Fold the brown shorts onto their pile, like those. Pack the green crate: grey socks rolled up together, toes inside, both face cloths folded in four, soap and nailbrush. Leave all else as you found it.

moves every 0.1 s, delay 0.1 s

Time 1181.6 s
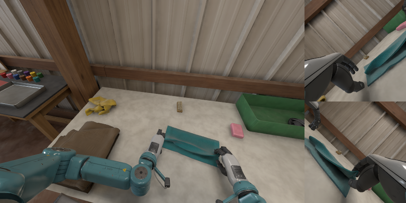C542 R577634303504582556505443582036t515524624i522576625m504573625e606600190 L512633324518582554474557422039t515480625i521426626m504426625e423602288 E518542

R512484495494493499500t500494500i499505499m500509500 L486483503496502502500
R512485496493493500500i499502500 L487483503496502502500
R512485496493493500500i499499500 L487483503496502502500
R512484496494494500500i499497500m501502501 L487483503496502501500
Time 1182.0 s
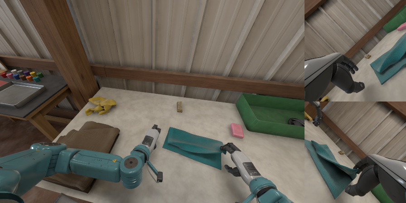C542 R582628301500587548496452587054t515515624i521585625m504583625e620587193 L507626325518585549470552420040t515480625i521425626m504426625e416597290 E518542

R512484496494493500500i499495500m501501501 L486483503496501501500e486485509
R512484496494493500500i499494500m501500501 L486483502496501502500e487484509
R512485496494493500500i499494500 L487483503496502502500
R510486497494494500500i499494500m501500500 L488484503496501501500
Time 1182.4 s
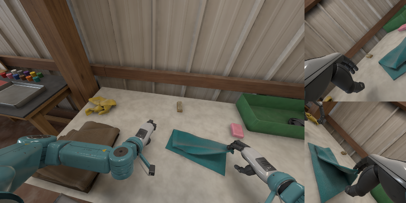C542 R587621299496591540487459590052t515515624i521583625m504581625e629571196 L501619326517589543467547418040t515480625i521425626m504426625e410590293 E518542

R509488497495495500500 L490487502497501501500
R507491498497497500500i499495499 L493491502498501501500
R505495498498498500500i499495499 L496494501
R502498499m501503501
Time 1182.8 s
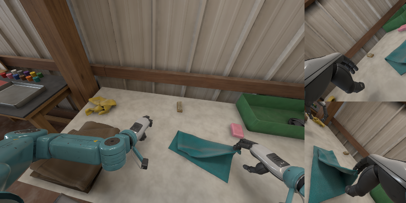C542 R590617298493594535481465592050t515514624i521580625m504578625e632563197 L497614326516590540465543417040t515480625i521425626m504426625e407587295 E518542

R501499500i499495500 L499499500
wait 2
Rm501504501
hold
Rt500501500i500498500m501500500
R499500502t500505500i500496500m500498500
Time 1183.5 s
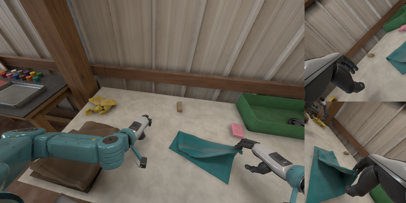C542 R591616297493594534481465592049t515515624i521579625m504578626e633563197 L497614326516590540465543417040t515480625i521425626m504426625e407587294 E518542

R499499503t500502500i500498500m500497500
R500499503t500505500i499495500m500496500
R500499502t500504500i499495500m500494500
R499499503t500504500i500495500
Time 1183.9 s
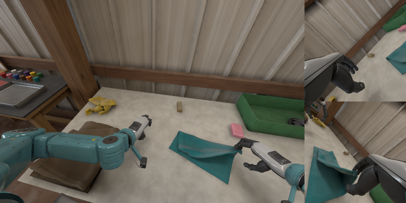C542 R590616298493594534481465592040t515519624i521575626m504573626e632564198 L497614326516590540465543417040t515480625i521425626m504426625e407587294 E518542

R499499503t500504500i500494500m500494500
R499499503t500504500i500494500m500495500
R499499502t500504500i499494500m500494500
R499499502t500504500i500494500
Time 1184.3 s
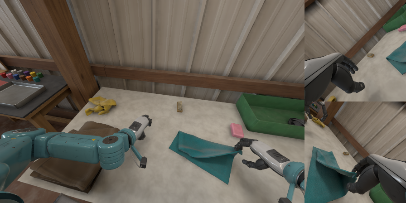C542 R590615300493594534481465592028t515524624i521568626m504567626e632565199 L497614326516590540465543417040t515480625i521425626m504426625e407587294 E518542

R500499503t500508500i500494500m500494500
R500499503t500504500i500494500
R500499503t500505500i499493500m500494500
R499499502t500504500
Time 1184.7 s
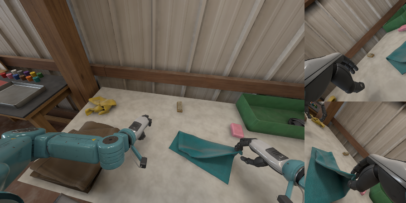C542 R590615301493594534481465592016t515530624i521561626m504560626e632565199 L497614326516590540465543417040t515480625i521425626m504426625e407587294 E518542

R499499503t500504500i500492499m500494499
R499498503t500505500i500492499m501494499
R499497503t500505500i500493499m501494500 L499499501499500500500
R499496503t500505500i500494499m500495500 L498498501498501499500
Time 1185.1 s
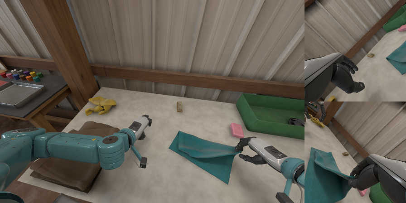C542 R589614302493594534481465592004t515534625i521554626m504553625e632566200 L497614327516591539465542416040t515480625i521425626m504426625e407586295 E518542

R498492504500501500500t500506500i500494499m500495500 L495495502496502496500
R497486507500502500500t500506500m500495500 L491492504494504494500
R495480509500503500500t499508500i499495499 L488489505493505492500
R494477511501504500500t500507498i499497499m500498499 L487488505492504491500
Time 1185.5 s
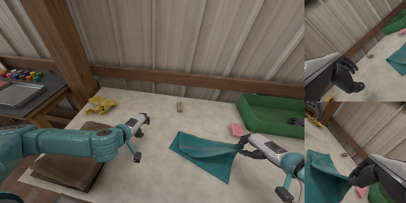C542 R588609305494594534483465592000t515537626i522552626m504549626e632567203 L494611328525592531464539415040t515480625i521425626m504426625e399579293 E518542

R493475511502504501500t500511496i499493497m500496498 L487488505492504491500
R492473510503503501500t501515495i499490496m500495497 L488488505493504492500
R492473510503503500500t501517494i499490496m501495497 L488489505494503493500
R491474510503503500500m501496498 L489490505494503493500
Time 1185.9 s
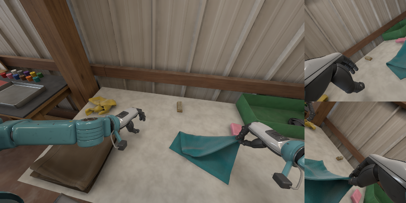C542 R585598309495593538488462592000t515537626i522549625m504546624e631570209 L489606329537591520464534413040t515480625i521425626m504426625e389568290 E518542

R491474510503503500500t501517495e499503517 L489491505494503493500
R491474509503503500500 L489490504494503493500
R491473509503503500500 L489490504494503493500
R491474509503503501500 L490490504494503493500
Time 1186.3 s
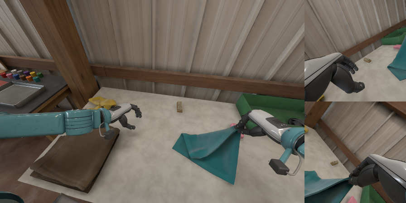C542 R581587313497591542492458591000t515537626i522549625m505545624e630572217 L485602331547588510463530412040t515480625i521425626m504426625e383559285 E518542

R491474510504502501500 L490491505494502494500
R491474510504502500500 L490492504494502494500
R491474510503503500500 L490492504495502494500
R491474510503503500500 L491492504495502494500
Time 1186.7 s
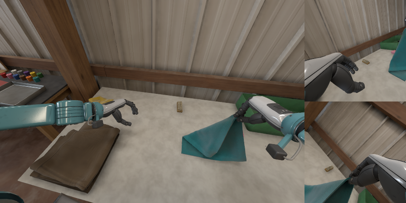C542 R578576318498589546496454589000t515538626i522549625m505544624e628573226 L481598332555584502463526411040t515480625i521425626m504426625e379552281 E518542

R490474511503502500500 L492493503495502494500
R490474511503502500500 L493494503495502494500
R490475511503502500500 L493495503496502494500
R490475511503502500500 L494495503496502494500
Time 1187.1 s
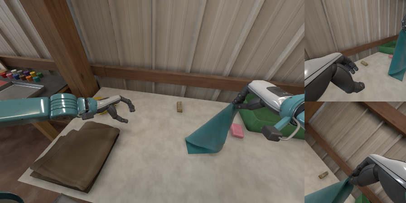C542 R574565322499587550499450587000t515538626i522549625m505544624e625572238 L478595333562578494462523410040t515480625i521425626m504426625e378548279 E518542

R490475511503502500500 L494495502496501495500
R490475511502502500500 L494495502496501495500
R489475511502502500500 L494496502495501495500
R489475511503502500500 L494495502495502495500
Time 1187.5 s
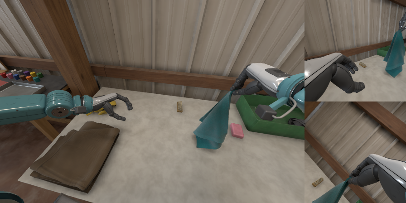C542 R570556326500585552501448585000t515538626i522549625m505544624e622569246 L476593334567574489462521410040t515480625i521425626m504426625e377546277 E518542

R490475511503502500500 L494495503496502495500
R490475511503502500500 L495495503496501495500
R490476511503501500500 L495496502496501495500
R491479510502501500500e491484516 L496496501497501495500
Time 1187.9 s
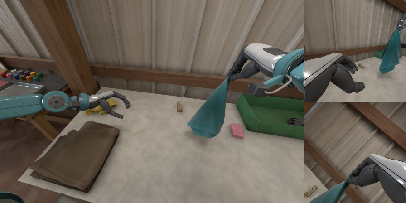C542 R565544332502583556503444583000t515538626i522549625m505544624e615563258 L474590335572567483462518409040t515480625i521425626m504426625e376545276 E518542

R493484507502501500500 L497496502498501496500
R496489504 L498497501498501497500
R498494503501501500500
hold
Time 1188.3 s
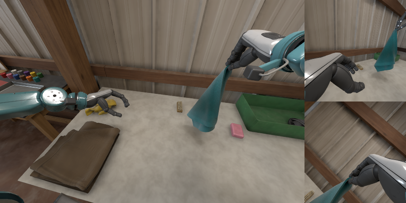C542 R563539334502582557504443582000t515538626i522549625m505544624e613559262 L473589335575564480462517409040t515480625i521425626m504426625e376545276 E518542

hold
hold
hold
hold
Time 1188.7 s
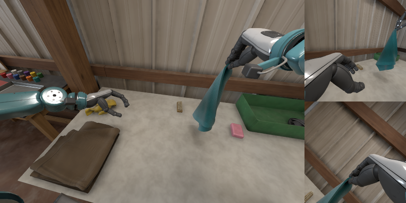C542 R563539334503582558504442582000t515538626i522549625m505544624e613559262 L473589335575564480462517409040t515480625i521425626m504426625e376544276 E518542

hold
hold
hold
hold
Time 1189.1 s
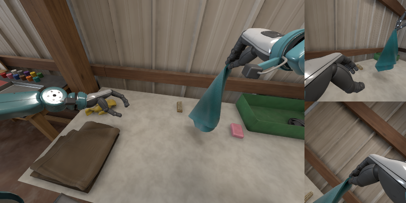C542 R563539334503582558504442582000t515538626i522549625m505544624e613559262 L473589335575564480462517409040t515480625i521425626m504426625e376544276 E518542

hold
hold
hold
hold
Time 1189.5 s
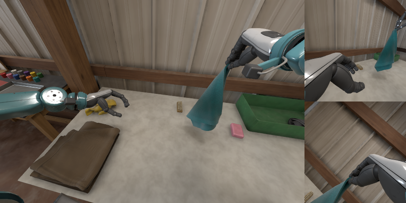C542 R563539334503582558504442582000t515538626i522549625m505544624e613559262 L473589335575564480462517409040t515480625i521425626m504426625e376544276 E518542

hold
hold
hold
hold
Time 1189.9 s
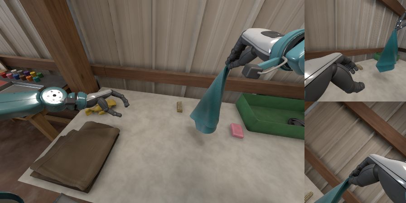C542 R563539334503582558504442582000t515538626i522549625m505544624e613559262 L473589335575564480462517409040t515480625i521425626m504426625e376544276 E518542

hold
hold
hold
hold
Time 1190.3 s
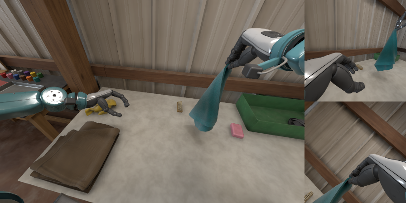C542 R563539334503582558504442582000t515538626i522549625m505544624e613559262 L473589335575564480462517409040t515480625i521425626m504426625e376544276 E518542

hold
hold
hold
hold
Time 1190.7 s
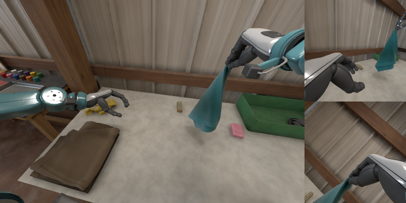C542 R563539334503582558504442582000t515538626i522549625m505544624e613559262 L473589335575564480462517409040t515480625i521425626m504426625e376544276 E518542

hold
hold
hold
hold
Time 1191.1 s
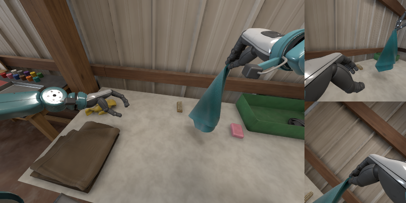C542 R563539334503582558504442582000t515538626i522549625m505544624e613559262 L473589335575564480462517409040t515480625i521425626m504426625e376544276 E518542

hold
hold
hold
hold
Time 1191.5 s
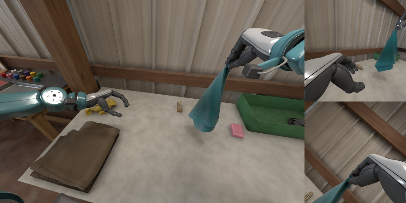C542 R563539334503582558504442582000t515538626i522549625m505544624e613559262 L473589335575564480462517409040t515480625i521425626m504426625e376544276 E518542

hold
hold
hold
hold
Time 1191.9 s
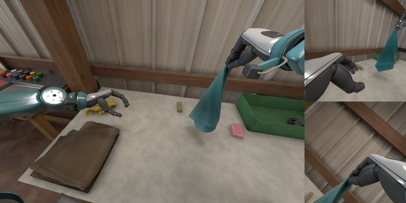C542 R563539334503582558504442582000t515538626i522549625m505544624e613559262 L473589335575564480462517409040t515480625i521425626m504426625e376544276 E518542

hold
hold
hold
hold
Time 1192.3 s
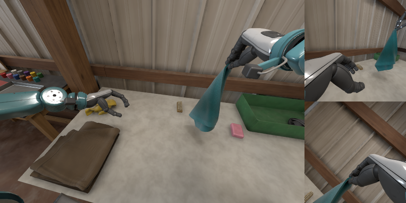C542 R563539334503582558504442582000t515538626i522549625m505544624e613559262 L473589335575564480462517409040t515480625i521425626m504426625e376544276 E518542

hold
hold
hold
hold
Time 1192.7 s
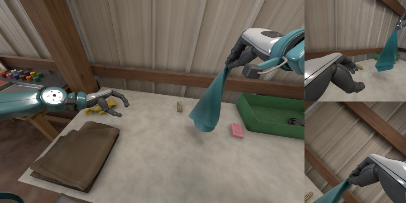C542 R563539334503582558504442582000t515538626i522549625m505544624e613559262 L473589335575564480462517409040t515480625i521425626m504426625e376544276 E518542

hold
hold
hold
hold
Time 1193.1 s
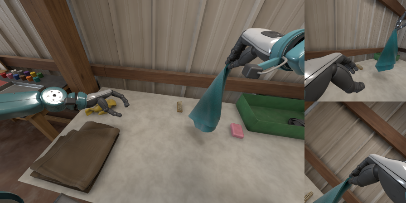C542 R563539334503582558504442582000t515538626i522549625m505544624e613559262 L473589335575564480462517409040t515480625i521425626m504426625e376544276 E518542

hold
hold
hold
hold
hold
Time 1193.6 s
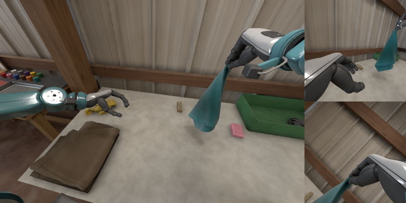C542 R563539334503582558504442582000t515538626i522549625m505544624e613559262 L473589335575564480462517409040t515480625i521425626m504426625e376544276 E518542

R500500499500499500500
R500500498499497500500
R500500498499494499500
R499499497499492499500
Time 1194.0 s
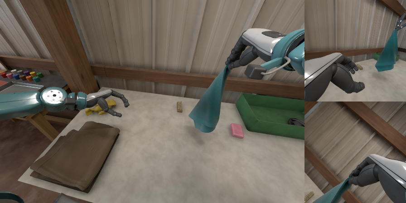C542 R563539334501582557500443582000t515538626i522549625m505544624e614559261 L473589335575564480462517409040t515480625i521425626m504426625e376544276 E518542

R499499496499489499500
R499499495499488499500
R499500495499487500500
R498500495499487500500
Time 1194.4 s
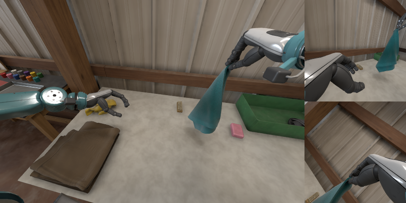C542 R562539332492583555486444582000t515538626i522549625m505544624e617560257 L473589335575564480462517409040t515480625i521425626m504426625e376544276 E518542

R498499495499488499500
R498499495499488499500
R498499496499487499500
R499500496499487499500
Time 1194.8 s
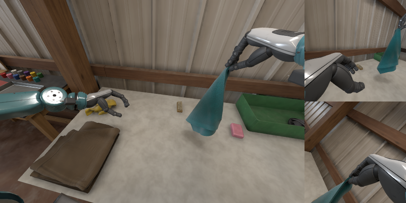C542 R561539330484584552470446579000t515538626i522549625m505544624e619560254 L473589335575564480462517409040t515480625i521425626m504426625e376545276 E518542

R499500496499487499500
R498499495499487499500
R498499495499488499500
R499499496499488499500
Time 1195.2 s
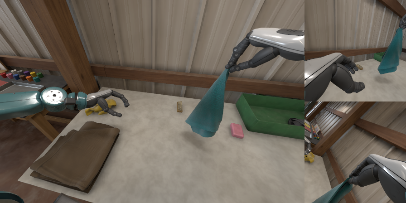C542 R560538328476585547455448572000t515538626i522549625m505544624e620560253 L473589335575564480462517409040t515480625i521425626m504426625e376544276 E518542

R498500496498487499500
R498500495498487499500
R498499495499487499500
R498499496499488499500
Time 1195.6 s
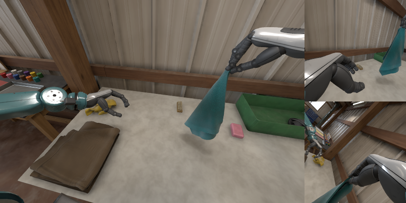C542 R559538325469586540442450564000t514538626i522549625m505544624e620560253 L473589335575564480462517409040t515480625i521425626m504426625e376544276 E518542

R498499496499488499500
R498500496498487499500
R498500496498487499500
R498499496499488499500
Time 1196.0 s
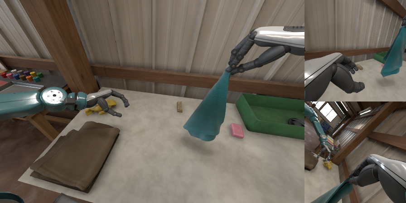C542 R558538323464588532430452553000t514538626i522549625m505544624e618560256 L473589335575564480462517409040t515480625i521425626m504426625e376544276 E518542

R498499496499488499500
R498500495499487499500
R497500496499487499500
R498499496499488499500
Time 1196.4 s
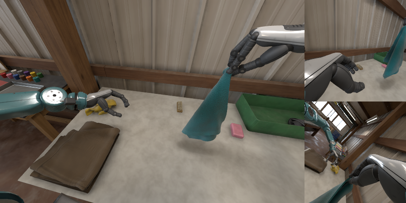C542 R556538321460588524421453540000t514538626i522549625m505544624e616559259 L473589335575564480462517409040t515480625i521425626m504426625e376544276 E518542

R498499496498488499500
R498500496498487499500
R497500496499487499500
R497499496499488499500
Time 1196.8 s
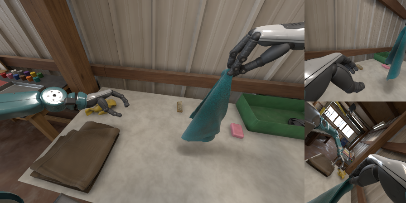C542 R555538319458589514414455526000t514539626i522548625m505544624e613557263 L473589335575564480462517409040t515480625i521425626m504426625e376544276 E518542

R497499496499488498500
R497499496499488498500
R497500496499488499500
R498500497499490499500
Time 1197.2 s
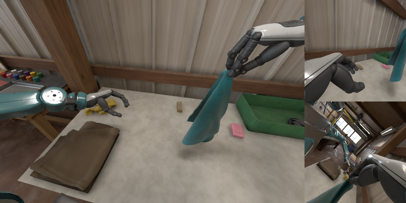C542 R554538317458590506410457511000t513539625i522548625m505544624e609554267 L473589335575564480462517409040t515480625i521425626m504426625e376544276 E518542

R499500498499493500500
R500500499499496500500
hold
hold
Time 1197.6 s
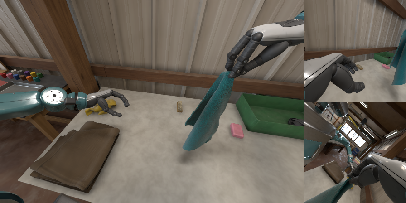C542 R554538316457590502410457505000t513539625i522548625m505544624e607553268 L473589335575564480462517409040t515480625i521425626m504426625e376544276 E518542

hold
hold
hold
hold
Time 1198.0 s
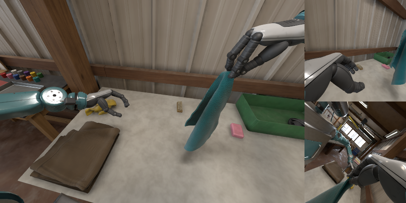C542 R554538316458591502410458505000t513539625i522548625m505544624e607553268 L473589335575564480462517409040t515480625i521425626m504426625e376544276 E518542

hold
hold
hold
hold
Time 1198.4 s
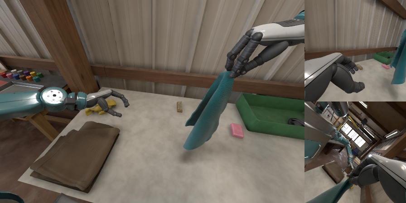C542 R554538316458591502410458505000t513539625i522548625m505544624e607553268 L473589335575564480462517409040t515480625i521425626m504426625e376544276 E518542

hold
hold
hold
hold
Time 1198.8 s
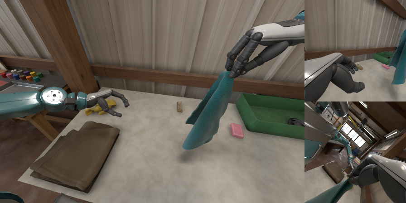C542 R554538316458591502410458505000t513539625i522548625m505544624e607553268 L473589335575564480462517409040t515480625i521425626m504426625e376544276 E518542

hold
hold
hold
hold
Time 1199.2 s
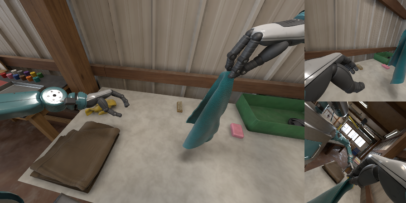C542 R554538316458591502410458505000t513539625i522548625m505544624e607553268 L473589335575564480462517409040t515480625i521425626m504426625e376544276 E518542

hold
hold
hold
hold
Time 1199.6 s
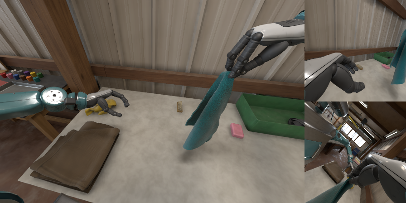C542 R554538316458591502410458505000t513539625i522548625m505544624e607553268 L473589335575564480462517409040t515480625i521425626m504426625e376544276 E518542

hold
hold
hold
hold
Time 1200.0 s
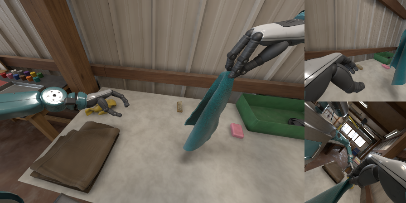C542 R554538316458591502410458505000t513539625i522548625m505544624e607553268 L473589335575564480462517409040t515480625i521425626m504426625e376544276 E518542

hold
hold
hold
hold
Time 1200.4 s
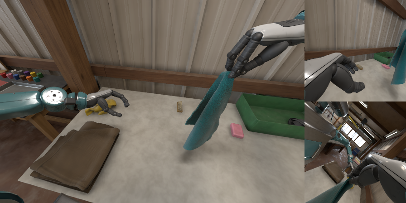C542 R554538316458591502410458505000t513539625i522548625m505544624e607553268 L473589335575564480462517409040t515480625i521425626m504426625e376544276 E518542

hold
hold
hold
hold
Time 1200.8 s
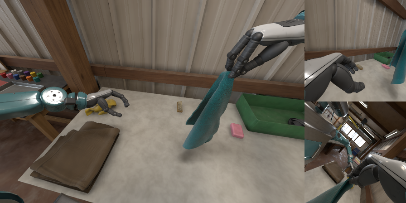C542 R554538316458591502410458505000t513539625i522548625m505544624e607553268 L473589335575564480462517409040t515480625i521425626m504426625e376544276 E518542

hold
hold
hold
hold
hold
